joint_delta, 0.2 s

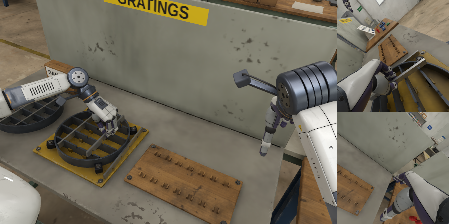R joints 114 52 -71 92 -98 99 -142, 556 -284 336, 0 0 -100, 100 0 0, 96, tips 15 -12 123, 21 106 124, 4 106 125, -13 107 122, -28 104 102. L joints 89 50 -86 78 126 -75 -67, 579 226 69, 0 -7 -100, 1 100 -7, 1, tips 15 -39 124, 22 -54 125, 6 -54 125, -10 -42 56, -22 -42 51. Torso joints 592. Camera 56 -243 734, 71 31 -63, 45 -89 7

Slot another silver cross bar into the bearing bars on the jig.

R500501500501500500501500 L489496501496500499487500t502480491i498511495m499509495r500501501l501500501
